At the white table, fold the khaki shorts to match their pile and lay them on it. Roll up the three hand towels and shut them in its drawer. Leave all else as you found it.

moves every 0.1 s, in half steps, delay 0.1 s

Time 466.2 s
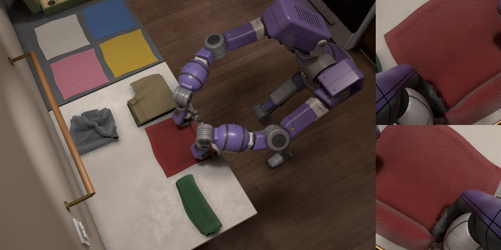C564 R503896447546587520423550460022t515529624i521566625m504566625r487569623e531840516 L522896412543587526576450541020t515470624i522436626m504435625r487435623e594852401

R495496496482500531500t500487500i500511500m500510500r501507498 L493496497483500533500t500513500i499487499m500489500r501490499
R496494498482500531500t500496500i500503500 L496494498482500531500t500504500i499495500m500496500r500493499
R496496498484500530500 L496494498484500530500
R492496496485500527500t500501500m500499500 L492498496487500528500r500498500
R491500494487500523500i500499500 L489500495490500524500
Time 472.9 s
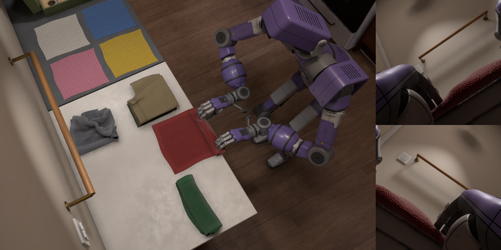C564 R520905456426553457453415476041t515519624i521575626m504575625r487576621e548871549 L539905421423553463547585524043t515482624i521425626m504424625r488424622e647884400

Ri500498499
hold
R500502500500500500500t500504500i500494500m500495500r500496500 L497502499499500503500t500496500i500507499m499505499r500505500
R497500499498500504500t500505500i500496500r500495500 L496500498497500507500t500495500
R496500498497500509500i500495500m500495500r500495500 L496498498496500508500m499505500r500505500
R496500498495500511500t500504500i500494500m500495500r500495500 L496498498495500511500t500496500i500505500m500505500r500506500
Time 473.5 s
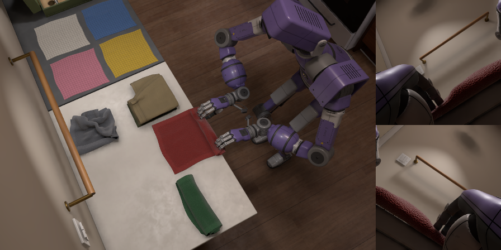C564 R520904456425550457456414477035t515522624i521572626m504572625r487573622e548872549 L538904420422550463544587523035t515479624i521428625m504428625r488427622e647884401

R496498498493500512500t500504500m500495500r500495500 L496498498495500511500t500496500i500505500m500505500
R496498498493500512500t500504500i500494500m500495500r500495500 L496498498493500512500t500496500i500505500m500505500r500506500
R496498498496500508500t500504500i500493500m500494500r500495500 L496498498494500509500t500496500i500506500m500505500r500506500
R497498499t500504500i500493500m500494500r500495500 L497496499t500496500i500506500m500505500r500506500
R497496499t500504500i500493500m500494500r500494500 L498496501502500499500t500496500i500506500m500505500r500507499
